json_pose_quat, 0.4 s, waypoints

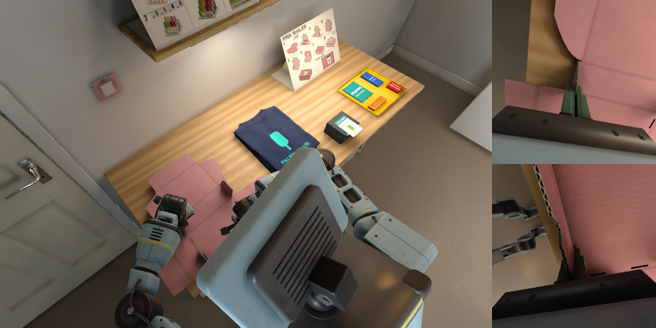R 431 -57 27, 0 2 -100, 100 1 0, 3. L 613 120 66, 12 3 -99, 2 -100 -3, 2. Base. Camera 162 177 1090, 41 -36 -84, -66 -75 0
{"right": {"position": [0.431, -0.057, 0.027], "rotation": [0.008, -0.703, -0.711, -0.006], "gripper": 0.003}, "left": {"position": [0.613, 0.120, 0.066], "rotation": [0.016, -0.998, -0.008, -0.059], "gripper": 0.002}, "base": [0.000, 0.000, 0.000]}

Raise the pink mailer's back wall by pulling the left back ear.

{"right": {"position": [0.433, -0.056, 0.028], "rotation": [0.006, -0.707, -0.707, -0.008], "gripper": 0.000}, "left": {"position": [0.563, 0.108, 0.058], "rotation": [0.063, -0.976, -0.065, -0.198], "gripper": 0.000}}
